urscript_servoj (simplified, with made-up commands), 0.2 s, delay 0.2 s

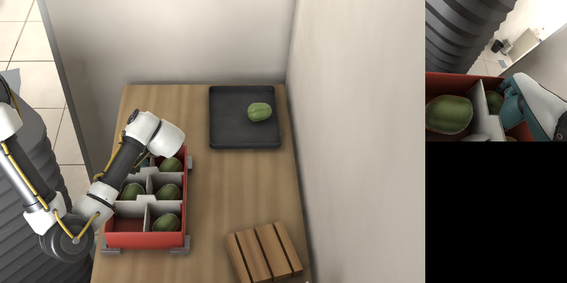R joints -6 36 120 78 -95 -71, 298 -227 43, 1 9 -100, -13 99 8, 34, tips 15 13 124, 15 79 125, 6 45 63, -10 42 56, -22 42 51. Torso joints 426. Base. Camera -179 -1008 1140, 47 47 -74, 71 -71 0
servoj([-0.1121, 0.6244, 2.0953, 1.3664, -1.6615, -1.2451])
rq_move(164)
set_thumb([0.015, 0.013, 0.124])
set_index([0.015, 0.079, 0.125])
set_middle([0.006, 0.045, 0.063])
set_ring([-0.010, 0.042, 0.056])
set_little([-0.022, 0.042, 0.051])
set_torso([0.426])
set_base([0.000, 0.000, 0.0000])

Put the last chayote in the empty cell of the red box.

servoj([-0.1086, 0.6653, 2.1309, 1.4060, -1.6496, -1.2035])
set_thumb([0.015, 0.014, 0.124])
set_index([0.015, 0.080, 0.125])
set_ring([-0.011, 0.042, 0.057])
set_little([-0.021, 0.041, 0.052])
set_base([0.000, 0.000, -0.0001])
